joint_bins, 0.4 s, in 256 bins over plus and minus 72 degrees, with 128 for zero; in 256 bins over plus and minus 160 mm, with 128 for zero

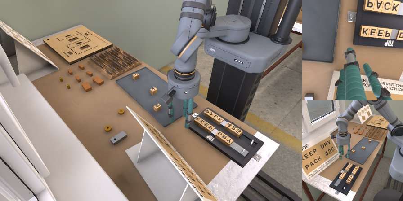R joints 33 -63 34 105 -10 47 148, 515 109 869, 1 3 -100, -75 66 1, 51. Torso joints 720. Base. Camera 948 442 1474, -48 -55 -69, -74 68 -3

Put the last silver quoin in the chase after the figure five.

137 142 130 125 129 130 131 102 128 128 128 128
